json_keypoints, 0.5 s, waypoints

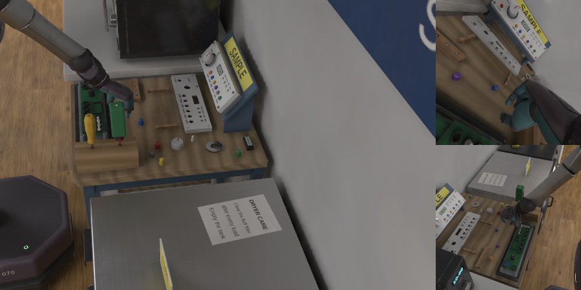R 490 -261 73, -2 -17 -98, 100 -6 -1, 9, tips 15 30 124, 15 63 125, 6 44 74, -10 40 66, -21 39 59. Base. Camera 345 -1742 1209, 24 72 -65, 96 -27 5
{"arm": {"points": [492.2, -239.8, 191.4, 475.8, -259.8, 73.4, 504.5, -261.5, 73.2], "thumb": [15.1, 29.8, 124.3], "index": [15.1, 63.4, 125.5], "middle": [6.1, 43.6, 73.6], "ring": [-10.0, 39.9, 65.5], "little": [-21.0, 39.1, 58.9]}, "base": [0.0, 0.0, 0.000]}

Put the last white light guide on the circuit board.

{"arm": {"points": [681.9, -327.9, 172.3, 666.4, -347.5, 54.1, 694.8, -349.4, 54.1], "thumb": [15.0, 30.1, 124.3], "index": [15.1, 64.3, 125.5], "middle": [6.5, 43.7, 74.6], "ring": [-9.6, 39.9, 66.5], "little": [-20.6, 39.1, 59.2]}}
